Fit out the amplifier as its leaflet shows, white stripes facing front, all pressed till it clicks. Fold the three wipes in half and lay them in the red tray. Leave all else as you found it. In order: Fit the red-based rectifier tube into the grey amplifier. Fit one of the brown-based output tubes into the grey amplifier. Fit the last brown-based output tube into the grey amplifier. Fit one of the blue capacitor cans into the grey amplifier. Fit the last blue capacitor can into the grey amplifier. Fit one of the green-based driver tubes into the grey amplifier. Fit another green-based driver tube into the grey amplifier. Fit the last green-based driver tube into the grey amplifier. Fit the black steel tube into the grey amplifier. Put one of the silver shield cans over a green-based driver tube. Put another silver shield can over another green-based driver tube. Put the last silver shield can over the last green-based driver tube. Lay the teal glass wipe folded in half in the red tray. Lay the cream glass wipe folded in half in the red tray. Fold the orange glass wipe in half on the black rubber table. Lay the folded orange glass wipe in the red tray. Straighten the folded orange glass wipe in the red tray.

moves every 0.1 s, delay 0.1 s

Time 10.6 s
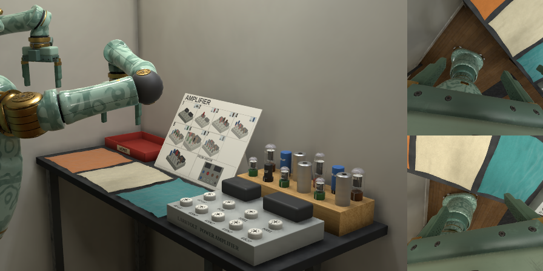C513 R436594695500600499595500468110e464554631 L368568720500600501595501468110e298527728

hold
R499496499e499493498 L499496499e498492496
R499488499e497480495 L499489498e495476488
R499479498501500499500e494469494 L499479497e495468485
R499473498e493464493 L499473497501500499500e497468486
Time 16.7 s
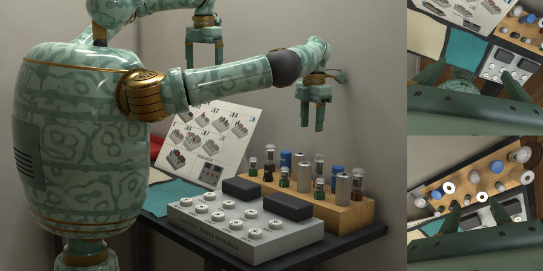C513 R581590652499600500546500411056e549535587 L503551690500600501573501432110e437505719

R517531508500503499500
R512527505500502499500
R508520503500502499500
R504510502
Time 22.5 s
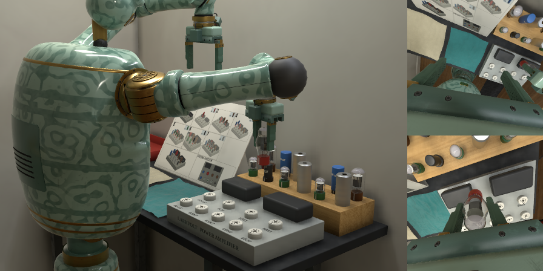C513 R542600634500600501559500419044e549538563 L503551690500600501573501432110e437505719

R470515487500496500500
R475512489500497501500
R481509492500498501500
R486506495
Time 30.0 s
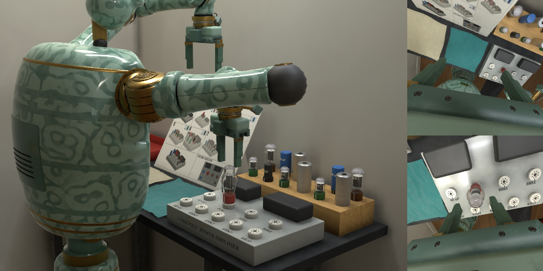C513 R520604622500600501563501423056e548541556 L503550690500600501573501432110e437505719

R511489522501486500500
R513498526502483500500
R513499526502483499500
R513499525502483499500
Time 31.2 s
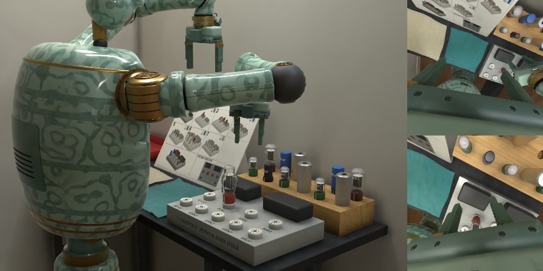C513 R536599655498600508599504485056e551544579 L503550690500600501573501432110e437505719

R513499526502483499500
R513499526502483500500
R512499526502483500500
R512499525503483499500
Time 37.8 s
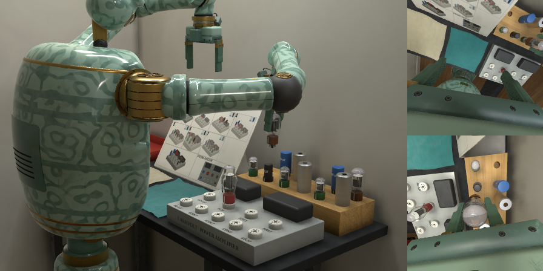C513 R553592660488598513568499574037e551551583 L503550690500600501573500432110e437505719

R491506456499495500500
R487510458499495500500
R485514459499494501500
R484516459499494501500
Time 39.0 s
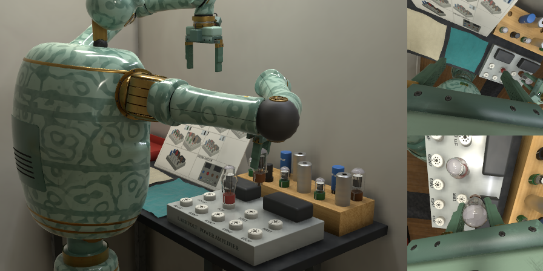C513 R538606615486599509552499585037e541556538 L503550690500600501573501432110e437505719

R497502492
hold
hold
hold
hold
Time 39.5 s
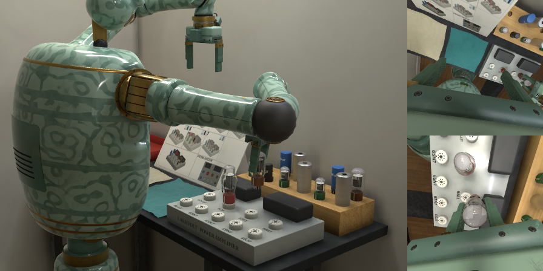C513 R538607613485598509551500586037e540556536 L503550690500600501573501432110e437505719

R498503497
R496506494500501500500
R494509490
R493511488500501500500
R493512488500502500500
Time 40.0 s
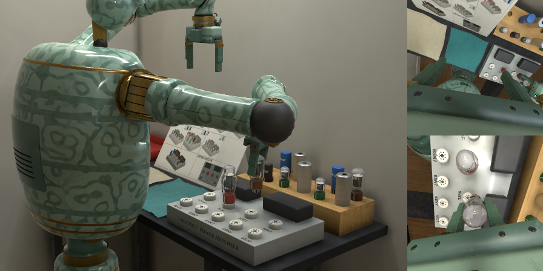C513 R536610610485598509552500585037e538556532 L503550690500600501573501432110e437505719

R493513488500502500500
R495514491
R496514494
R498511497
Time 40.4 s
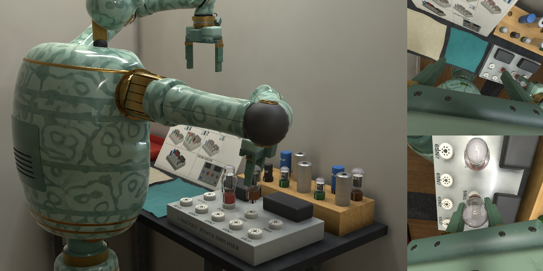C513 R534616605486598510554500584037e535557529 L503550690500600501573501432110e437505719

R499507499
R500503500
hold
hold
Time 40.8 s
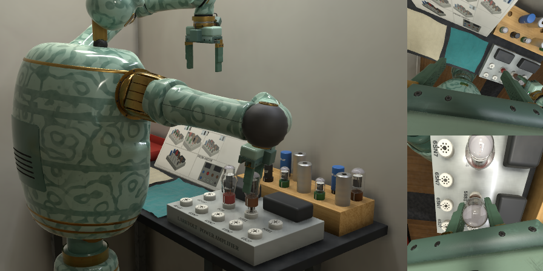C513 R533618605486598510554500584037e535557529 L503550690500600501573501432110e437505719

hold
R499502500
R499504500
R500505499
R500505499
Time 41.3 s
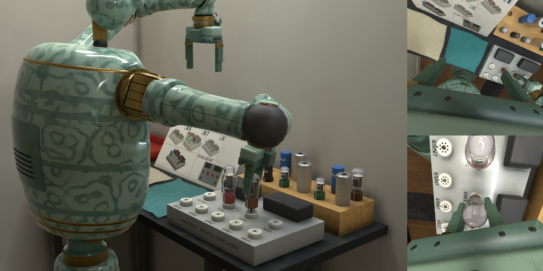C513 R533620605486598510554500584037e535557529 L503550690500600501573501432110e437505719

R499505500
R499506500
R499505500
R499505500
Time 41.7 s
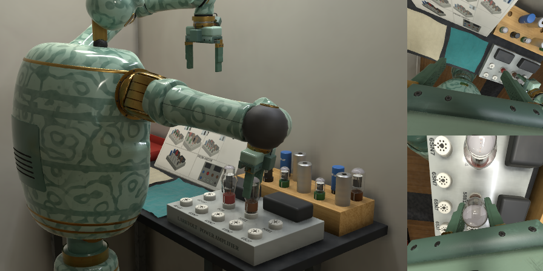C513 R533622605485598510554500584037e535558529 L503550690500600501573501432110e437505719

hold
hold
hold
R500504500
R500506499
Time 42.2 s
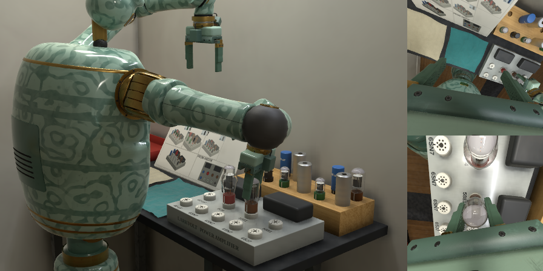C513 R533623605486599510554500584037e535558529 L503550690500600501573501432110e437505719

R500507499
R500509499
R501510500
R501512500
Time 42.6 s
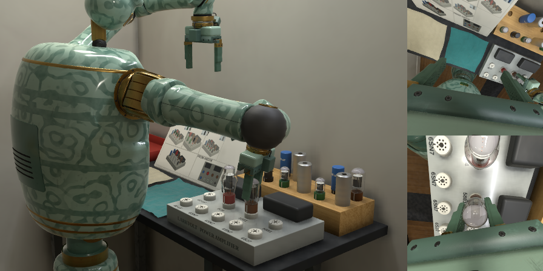C513 R533623605486599510554499584037e535558529 L502550689500600501573500432110e437505719

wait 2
R501509500
R501506500
R501503500
R501500500
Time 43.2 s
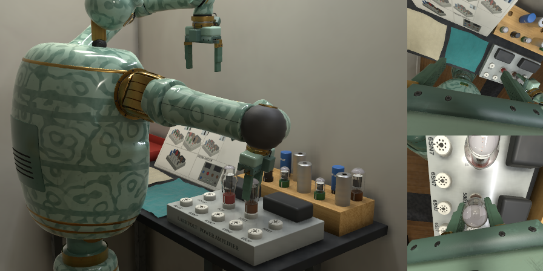C513 R533623605486598510554499584037e535558529 L502550690500600501573500432110e437505719

R501498500
hold
R501497500
hold
hold
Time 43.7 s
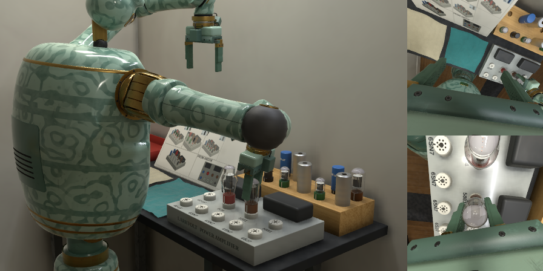C513 R533623605486598510554499584037e535558528 L503550690500600501573501432110e437505719

R501497500499501501517
hold
hold
hold
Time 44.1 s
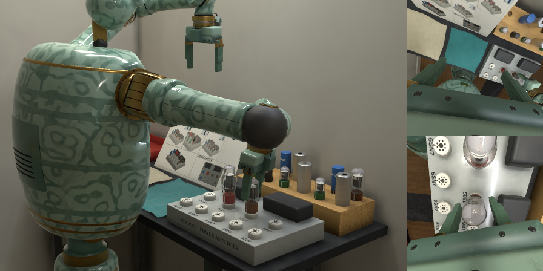C513 R533622605486598510555500584054e535558529 L503550690500600501573501432110e437505719

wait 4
R499501500
hold
hold
hold
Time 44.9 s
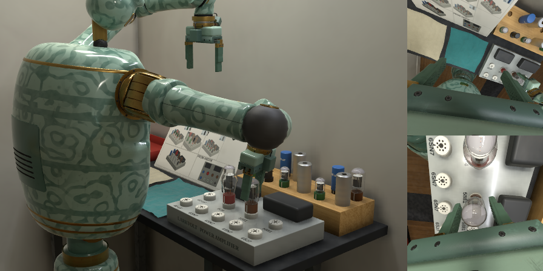C513 R533623605485598510555500584054e535558529 L503550690500600501573501432110e437505719

R500491500
R500481500
R499470500
R499463500
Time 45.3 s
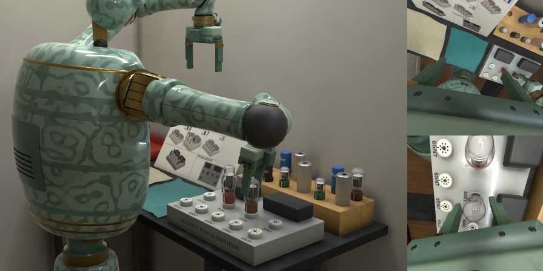C513 R533618605485598510555500584054e535557529 L503550690500600501573501432110e437505719

R503462501500502500500
R507466502499504500500
R515480504498509500500
R523492506498514500500
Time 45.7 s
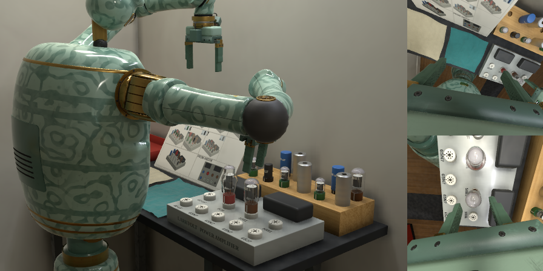C513 R536603606487599510560500580054e536554530 L503550690500600501573501432110e437505719

R527499507498517500500
R527500507498518500500
R527499507498518499500
R527499507498517499500
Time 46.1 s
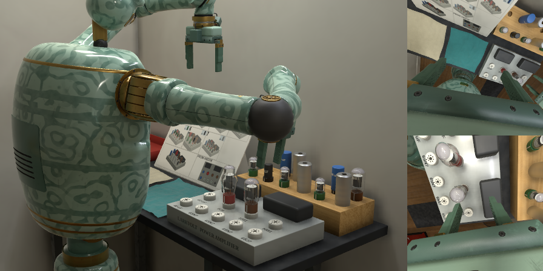C513 R546603609489599510576503565054e538555533 L503550690500600501573501432110e437505719

R527499508498517499500e508498513
R526500507498517499500
R526499507498517499500
R526499507498517500500
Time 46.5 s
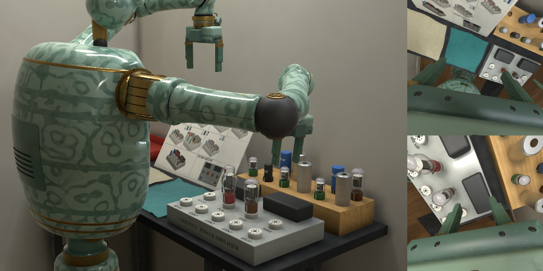C513 R558603612492599509590503544054e541554538 L503550690500600501573501432110e437505719

R527499507498517499500
R527499507498517499500
R527499507498517499500
R527499507499517499500
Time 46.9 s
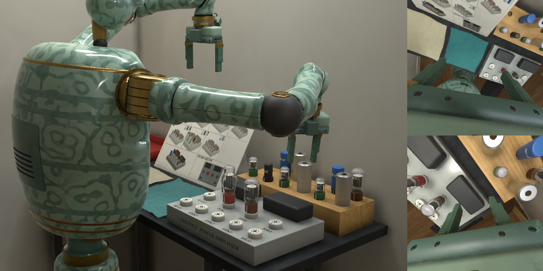C513 R569602615494600508598504520054e544555544 L503550690500600501573501432110e437505719

R527499507499517499500
R527499507498517499500
R526499507498517499500
R526499507498517499500
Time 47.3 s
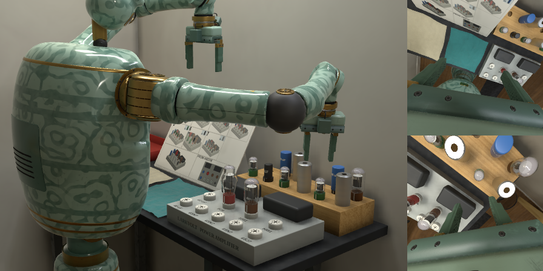C513 R581602619496600506600504496054e547554552 L503550690500600501573501432110e437505719

R526499506498517499500
R526499506498517499500
R527499507498517499500
R527499507498517499500
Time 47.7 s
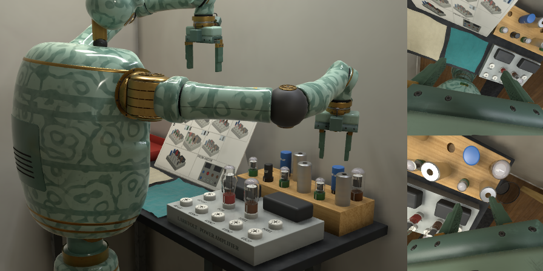C513 R592602621498600504596503471054e550554561 L503550690500600501573501432110e437505719

R526499507498517499500
R526499507498517499500
R524502508498514499500
R522506508499511499500
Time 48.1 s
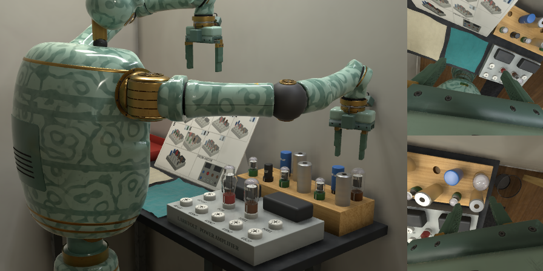C513 R603602624499600501586501448054e551552573 L503550690500600501573501432110e437505719

R516512507499506499500
R511514506
R505510504500500499500
hold
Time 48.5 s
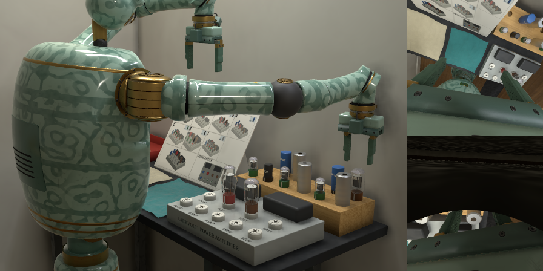C513 R609607628499600500581500442054e551554586 L503551690500600501573501432110e437505719

hold
hold
R500506500
R501514500
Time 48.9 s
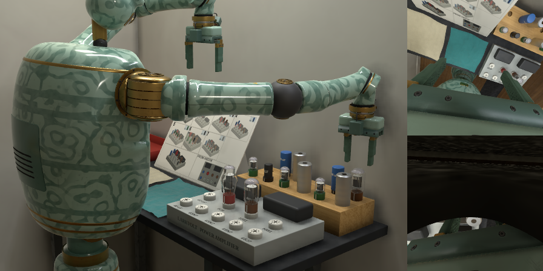C513 R609608628500600500581500442054e551554586 L503550690500600501573501432110e437505719

R501520500
R501523500
R500524500
R499523500
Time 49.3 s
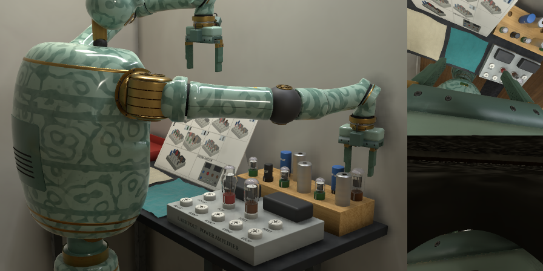C513 R610618628500600500581500442054e550559587 L503550690500600501573501432110e437505719

R499518500
R500512500
hold
hold
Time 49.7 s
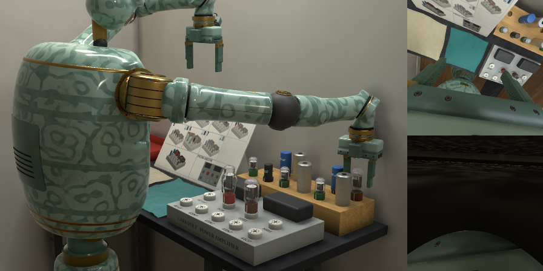C513 R610624628500600500582500442054e550561588 L503550690500600501573501432110e437505719

hold
hold
R500500499500500500492
hold
hold
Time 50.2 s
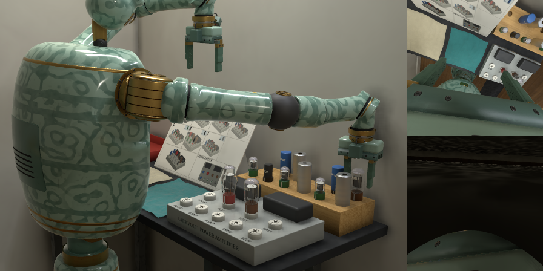C513 R610624628500600500582500442046e549562589 L503550690500600501573501432110e437505719

R499499500500500500492
hold
R499499500500500499492
hold
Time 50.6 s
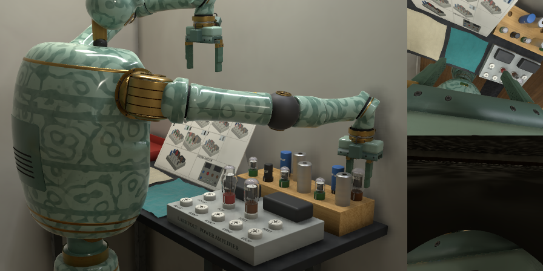C513 R610624628500600500582500442038e549562588 L503551690500600501573501432110e437505719

R500499500500500500492
R500499500
hold
hold
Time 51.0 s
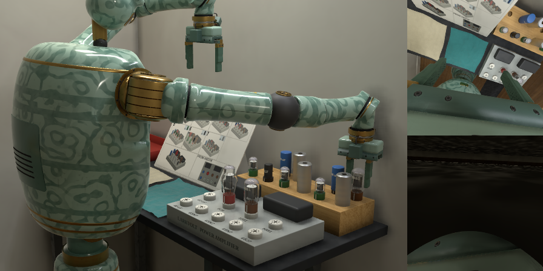C513 R610624628500600500582500442038e549562588 L503551690500600501573501432110e437505719

hold
R499494499
R499487499
R499480500
R499474500
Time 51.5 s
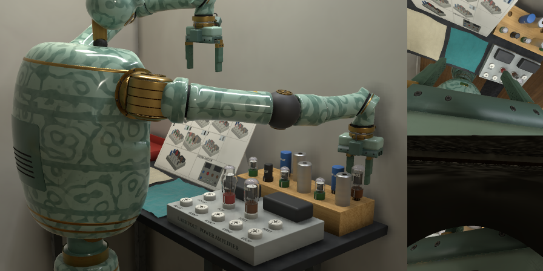C513 R610620628500600500581500442038e550561587 L503551690500600501573501432110e437505719

R499467500
R499461500e502479498
R499458500e501477500
R498456499e500478500
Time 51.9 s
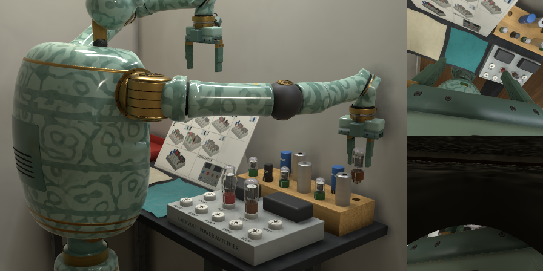C513 R610604628501600500582499442038e551552586 L503551690500600501573501432110e437505719

R491464495500501500500e501484486
R483475489500503500500
R474487481500504501500
R467495477500505501500
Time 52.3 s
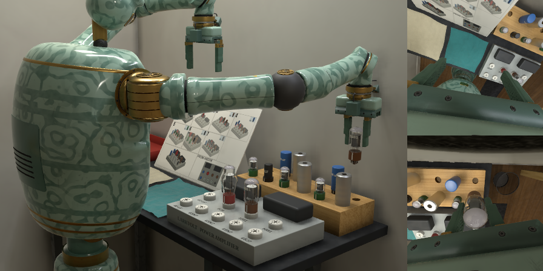C513 R604593624501600500580499439038e551547575 L503551690500600501573501432110e437505719

R463500475500505501500
R461501474500505501500
R460501474500506502500
R461502474500506502500
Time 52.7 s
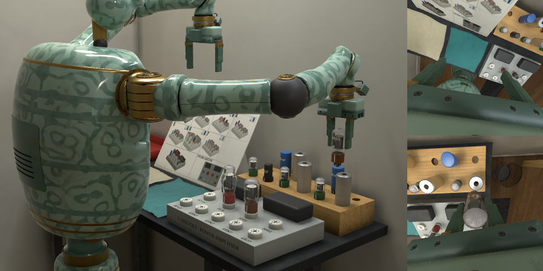C513 R588593613501600500575499433038e548548554 L503550690500600501573501432110e437505719

R462505475500505501500
R464509477500505501500
R465516477500505501500
R466520477500505501500
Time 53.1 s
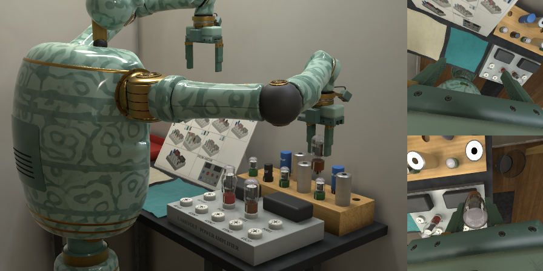C513 R574596603501600500569499428038e542549539 L503550690500600501573501432110e437505719

R468521479500504501500
R470520480500504501500
R473518483500503501500
R477514485500503501500
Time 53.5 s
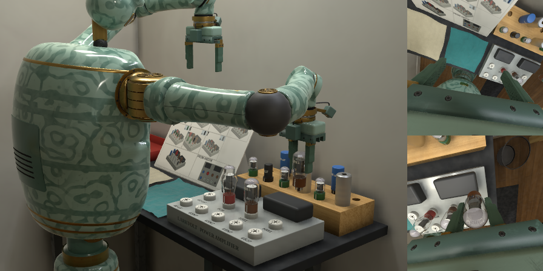C513 R561605595501600500565500424038e534551528 L503550690500600501573501432110e437505719

R484510489
R489507493500502500500
R494504496
hold
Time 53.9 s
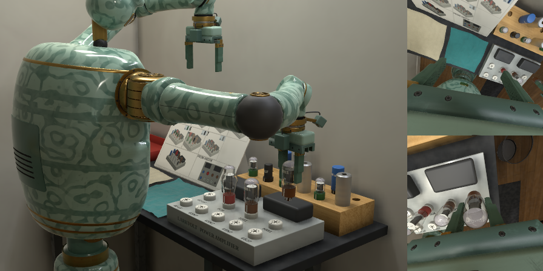C513 R557608591500600500563500423038e531552524 L503550690500600501573501432110e437505719

R499499500
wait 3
R497501498
R495504497
R491507495
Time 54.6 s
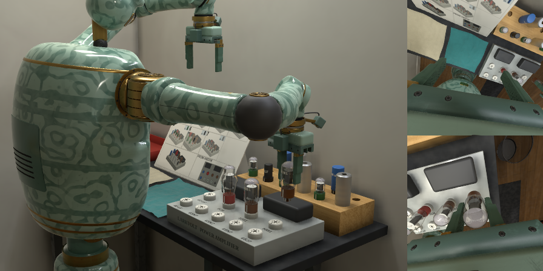C513 R556608591500600500563500423038e530552523 L503550690500600501573501432110e437505719

R489509493
R487510492
R486512492
R489514494
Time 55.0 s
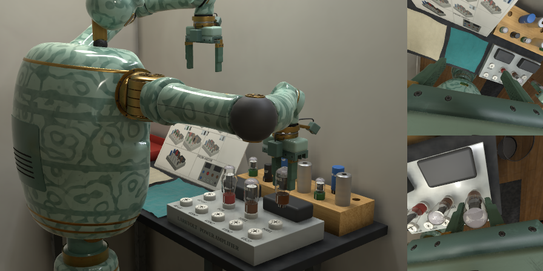C513 R552612588500600500563500423038e528552521 L503550690500600501573501432110e437505719

R493517496
R497516498
R498514499
R500510499
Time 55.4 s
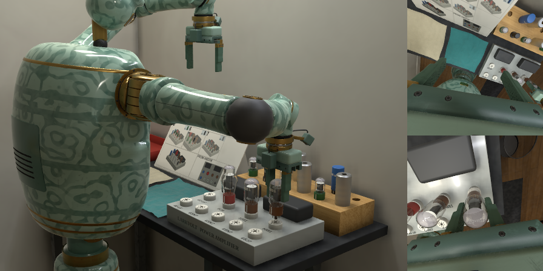C513 R549619587500600500563500423038e526552519 L503550690500600501573501432110e437505719

R500507499
hold
hold
hold
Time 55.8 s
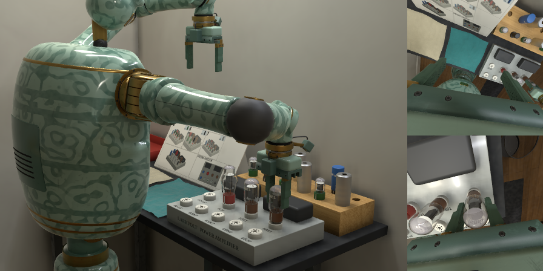C513 R549622586500600500563500423038e527553519 L503550690500600501573501432110e437505719

R499501500
R499503500
R500504500
R500504500
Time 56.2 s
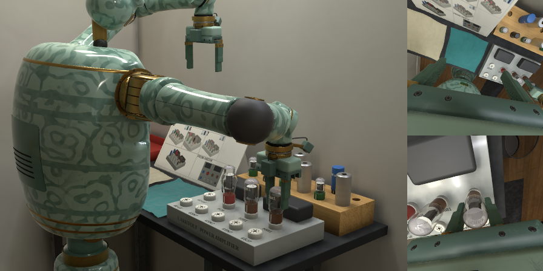C513 R549623586500600500563500423038e527553520 L503550690500600501573501432110e437505719

R500505500
R500507499
R500508499
R500509499
